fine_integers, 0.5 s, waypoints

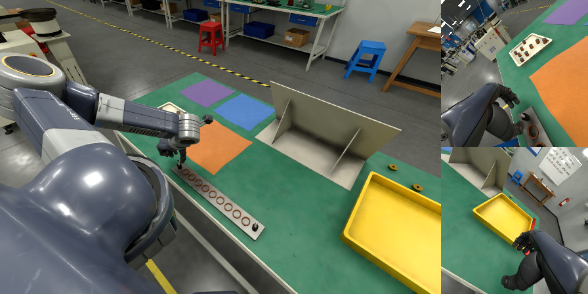R 336 -276 173, 1 0 -100, 100 4 1, 64, tips 15 7 125, 21 86 125, 4 87 126, -13 87 121, -28 89 109. L 325 491 76, 1 0 -100, 1 -100 0, 36, tips 14 -21 124, 25 -72 126, 6 -72 126, -10 -40 66, -22 -39 59. Base. Head 43 46. Camera 91 55 609, 51 48 -72, 68 -73 0
33622,-27615,17325,21766,22598,98,6430,1482,729,12478,2132,8647,12510,384,8671,12556,-1275,8699,12147,-2765,8938,10917,32527,49126,7557,31411,137,118,3558,1409,-2123,12376,2471,-7198,12617,587,-7164,12591,-1008,-3995,6564,-2174,-3942,5921,0,0,0,7504,7990

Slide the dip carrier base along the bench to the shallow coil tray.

33595,-27611,17335,21773,22603,116,6462,1461,663,12430,2132,8651,12507,380,8688,12558,-1280,8703,12143,-2782,8879,10917,32438,49082,6813,31404,127,114,2585,1523,-2693,12402,2389,-6884,12529,586,-6853,12497,-1009,-3995,6569,-2150,-3946,5848,-4,-2,3,7489,7989
